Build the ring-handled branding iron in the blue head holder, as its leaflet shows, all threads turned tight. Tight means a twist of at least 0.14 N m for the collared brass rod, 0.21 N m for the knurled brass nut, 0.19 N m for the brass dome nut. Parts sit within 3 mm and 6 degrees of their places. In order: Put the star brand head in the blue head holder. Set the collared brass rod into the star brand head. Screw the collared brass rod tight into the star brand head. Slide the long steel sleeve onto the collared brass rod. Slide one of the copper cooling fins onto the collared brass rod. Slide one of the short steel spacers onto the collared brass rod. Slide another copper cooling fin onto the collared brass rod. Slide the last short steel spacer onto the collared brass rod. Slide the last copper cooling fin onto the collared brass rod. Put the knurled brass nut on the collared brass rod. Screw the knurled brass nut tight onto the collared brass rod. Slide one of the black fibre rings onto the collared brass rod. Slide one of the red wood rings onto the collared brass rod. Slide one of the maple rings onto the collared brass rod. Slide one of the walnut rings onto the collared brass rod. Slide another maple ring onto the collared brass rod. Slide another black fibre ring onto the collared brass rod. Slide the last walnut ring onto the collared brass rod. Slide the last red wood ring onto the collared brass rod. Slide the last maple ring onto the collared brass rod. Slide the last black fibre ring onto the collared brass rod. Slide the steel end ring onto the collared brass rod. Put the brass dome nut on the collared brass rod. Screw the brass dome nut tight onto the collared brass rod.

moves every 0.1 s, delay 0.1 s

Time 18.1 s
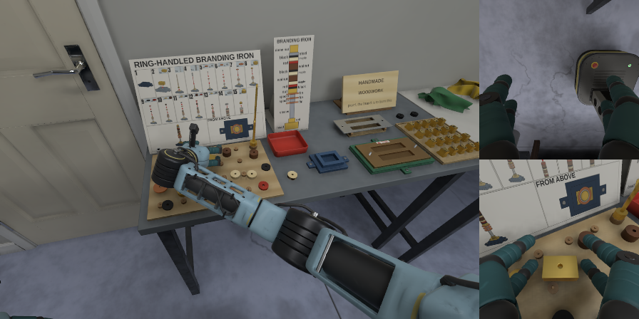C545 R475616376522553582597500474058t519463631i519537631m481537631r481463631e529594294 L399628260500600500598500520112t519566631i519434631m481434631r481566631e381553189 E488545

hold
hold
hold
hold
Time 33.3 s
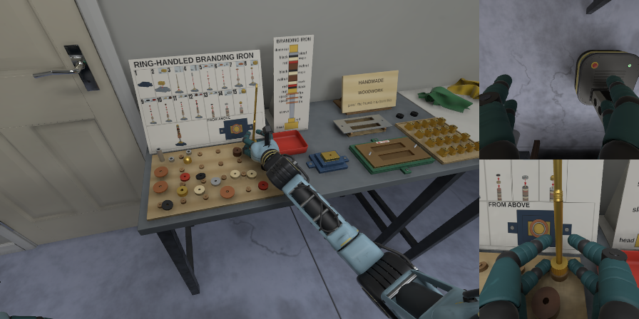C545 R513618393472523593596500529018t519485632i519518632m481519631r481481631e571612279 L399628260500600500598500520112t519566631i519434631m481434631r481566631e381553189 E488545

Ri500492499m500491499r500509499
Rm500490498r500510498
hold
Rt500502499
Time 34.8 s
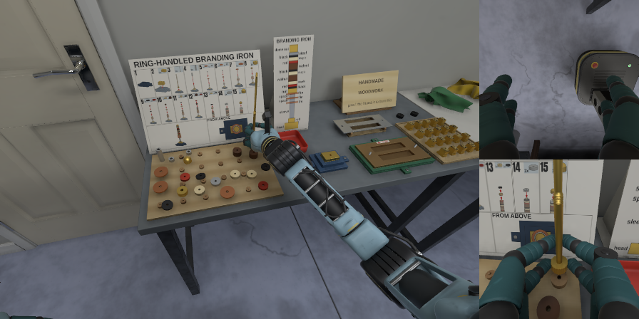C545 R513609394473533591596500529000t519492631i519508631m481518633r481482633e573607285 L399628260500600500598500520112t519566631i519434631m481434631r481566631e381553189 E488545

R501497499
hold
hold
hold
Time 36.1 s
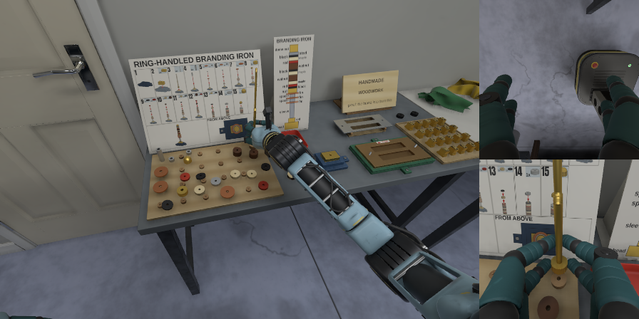C545 R514607393470534589595500532000t519492631i519508631m481518633r481482633e576606286 L399628260500600500598500520112t519566631i519434631m481434631r481566631e381553188 E488545

R541498488499477499500
R543497488499476499500
R542497489499477500500
R542497490498480500500
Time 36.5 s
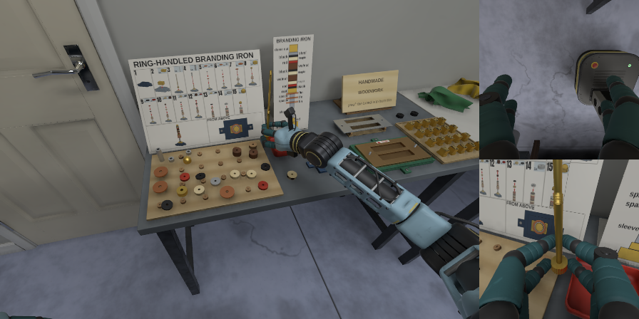C545 R524607390451535580585499552000t519492631i519508631m481518633r481483633e595595285 L399628260500600500598500520112t519566631i519434631m481434631r481566631e381553188 E488545

R543497492499481500500
R542496492499482500500
R540494491500479500500
R542494490500476500500
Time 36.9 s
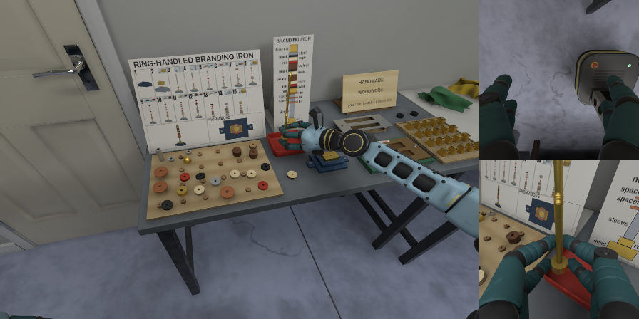C545 R539607386434538565570499572000t519492631i519508631m481518633r481483633e608580283 L399628260500600500598500520112t519566631i519434631m481434631r481566631e381553189 E488545

R545494488501473500500
R547494488501472501500
R543495488500472501500
R536496490500474500500
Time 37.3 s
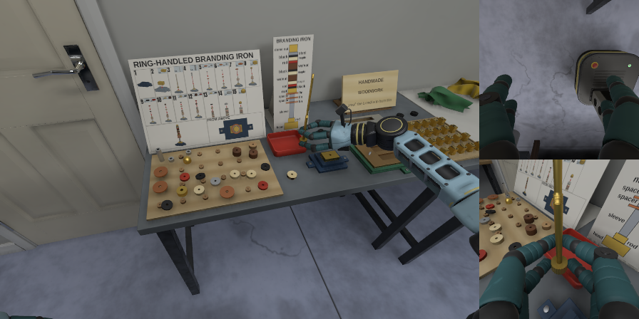C545 R553606382418538542545499589000t519492631i519508631m481518633r481483633e607581283 L399628260500600500598500520112t519566631i519434631m481434631r481566631e381553189 E488545

R530499490500480501500
R530501490500488502500
R529504489500494503500
R528505490501498503500
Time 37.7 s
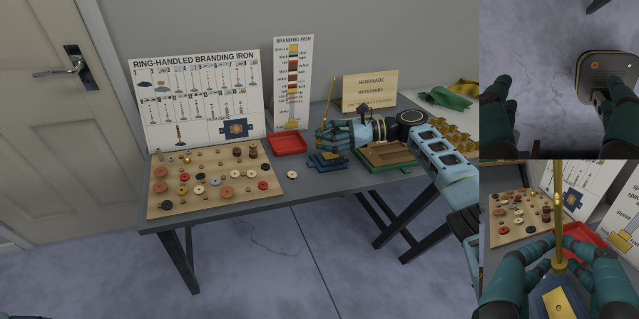C545 R564606379410537524526499597000t519492631i519508631m481518633r481483633e602580290 L399628260500600500598500520112t519566631i519434631m481434631r481566631e381553188 E488545

R524507492501499503500
R520507493501500503500
R514505495
R508502496500500501500
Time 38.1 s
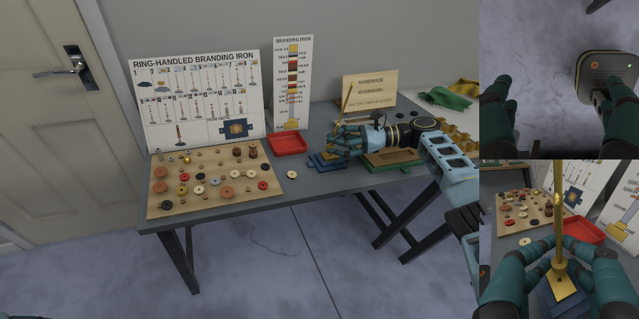C545 R572608377409533523525499597000t519492631i519508631m481518633r481483633e601580291 L399627260500600500598500520112t519566631i519434631m481434631r481566631e381553188 E488545

R503500498
hold
hold
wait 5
R500501499500500501500
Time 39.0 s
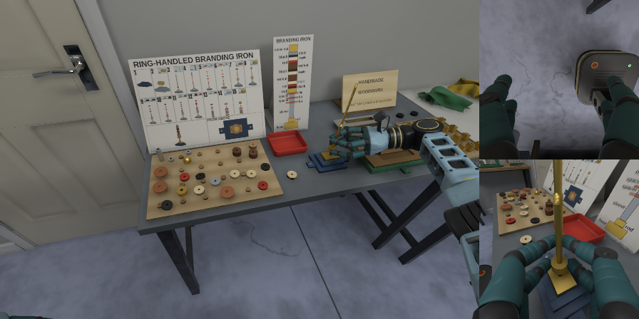C545 R574609376408533523525500597000t519492631i519508631m481518633r481483633e601580291 L399627260500600500598500520112t519566631i519434631m481434631r481566631e381553188 E488545

R501504499501500502500
R501505499
R501505499
R500504499
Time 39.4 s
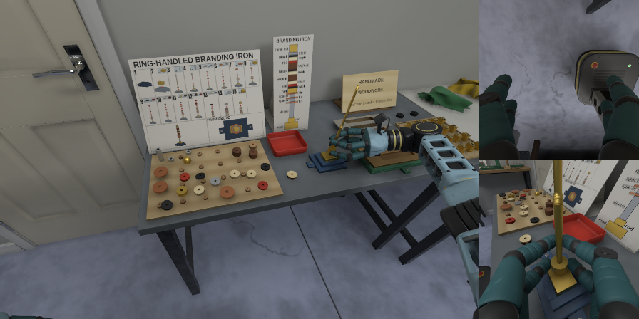C545 R574610376408531524525499597000t519492631i519508631m481518633r481483633e600580292 L399627260500600500598500520112t519566631i519434631m481434631r481566631e381553188 E488545

R500503499
R500503499
R500503498
hold
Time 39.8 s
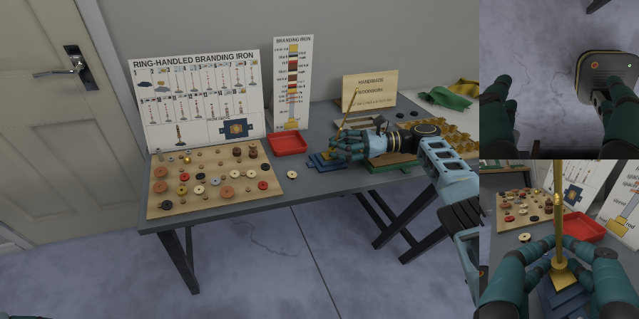C545 R574612376408531524525499597000t519492631i519508631m481518633r481483633e599580293 L399627260500600500598500520112t519566631i519434631m481434631r481566631e381553188 E488545

hold
R500499499
hold
hold
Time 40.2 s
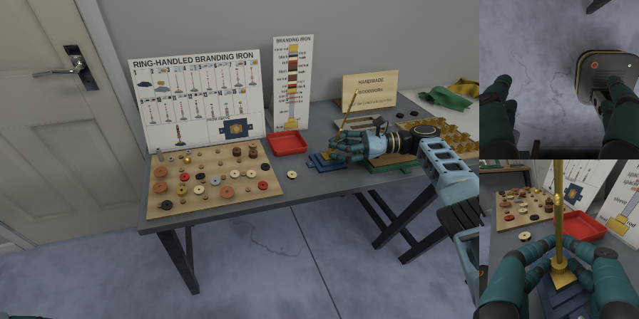C545 R574612376408531524525499597000t519492631i519508631m481518633r481483633e599581292 L399627260500600500598500520112t519566631i519434631m481434631r481566631e381553188 E488545

hold
R500499499500507500500
R500499498500514500500
R500499496500524500500e541505445
